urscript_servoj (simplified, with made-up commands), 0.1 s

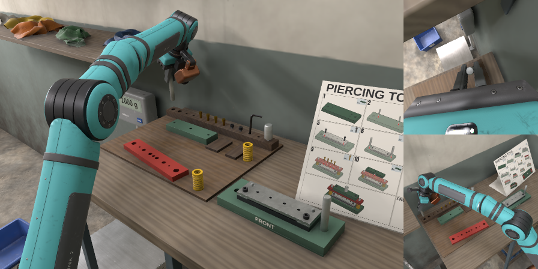R joints -5 32 57 25 75 121, 1018 168 156, 25 43 -87, 87 -50 0, 15. Base. Camera -111 -486 572, 80 39 -45, 40 -91 -6
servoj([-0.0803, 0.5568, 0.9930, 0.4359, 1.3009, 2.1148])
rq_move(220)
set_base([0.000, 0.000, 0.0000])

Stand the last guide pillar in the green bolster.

servoj([-0.0502, 0.4957, 1.0282, 0.4449, 1.3327, 2.1004])
rq_move(255)
set_base([0.000, 0.000, 0.0001])
